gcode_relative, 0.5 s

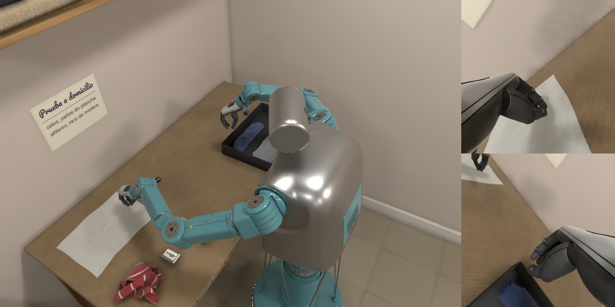R 520 -242 1002, 0 0 -100, 97 26 0, 11, tips 15 34 124, 21 60 126, 4 60 125. L 719 270 853, 17 3 -99, -97 -17 -17, 0, tips 15 -42 124, 21 -52 125, 4 -50 125. Base. Camera -227 804 2006, 43 -60 -68, -84 -54 -6

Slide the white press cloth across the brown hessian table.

T1 G91 G1 X0.0 Y0.0 Z0.0 A0.0 B0.0 C0.0 S11.3
T2 G91 G1 X7.2 Y2.2 Z-27.7 A0.1 B1.1 C-0.1 S0.0
